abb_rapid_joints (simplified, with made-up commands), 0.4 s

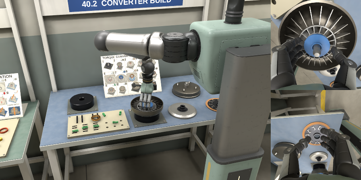R joints 99 70 -120 119 -65 -1 -44, 400 -329 123, -3 14 -99, -100 -1 3, 27, tips 0 -23 145, 23 22 146, 0 21 146, -23 22 146. L joints 90 53 -118 121 -67 -14 -54, 391 260 82, -2 2 -100, 87 -50 -2, 85, tips 0 54 145, 23 -48 147, 0 -48 147, -23 -47 147. Torso joints 845. Base. Camera -803 591 827, 86 -19 -47, -22 -97 -2
T_ROB_R: MoveAbsJ [98.6,70.4,-119.6,119.3,-64.7,-1.1,-43.9], v10, fine, tool0;
T_ROB_R: g_MoveTo 26.7;
T_ROB_R: Set_thumb [0.0,-23.1,144.7];
T_ROB_R: Set_index [23.0,21.6,146.1];
T_ROB_R: Set_middle [0.0,21.3,146.3];
T_ROB_R: Set_ring [-23.0,21.5,146.2];
T_ROB_L: MoveAbsJ [89.6,52.6,-117.5,121.3,-67.1,-13.8,-54.0], v10, fine, tool0;
T_ROB_L: g_MoveTo 84.9;
T_ROB_L: Set_thumb [0.0,54.2,144.8];
T_ROB_L: Set_index [23.0,-48.3,146.7];
T_ROB_L: Set_middle [0.0,-48.4,146.5];
T_ROB_L: Set_ring [-23.0,-47.2,146.8];
Set_torso [845.4];
Set_base [0.0,0.0,0.0];

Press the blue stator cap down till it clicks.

T_ROB_R: g_MoveTo 27.0;
T_ROB_R: Set_thumb [0.0,-23.2,144.8];
T_ROB_R: Set_index [23.0,21.7,146.0];
T_ROB_R: Set_middle [0.0,20.8,145.6];
T_ROB_R: Set_ring [-23.0,21.6,146.1];
T_ROB_L: MoveAbsJ [90.4,53.3,-117.2,122.4,-67.7,-13.8,-53.7], v20, fine, tool0;
T_ROB_L: g_MoveTo 82.1;
T_ROB_L: Set_thumb [0.0,51.2,144.8];
T_ROB_L: Set_index [23.0,-49.0,146.7];
T_ROB_L: Set_middle [0.0,-48.7,146.5];
T_ROB_L: Set_ring [-23.0,-48.9,146.7];
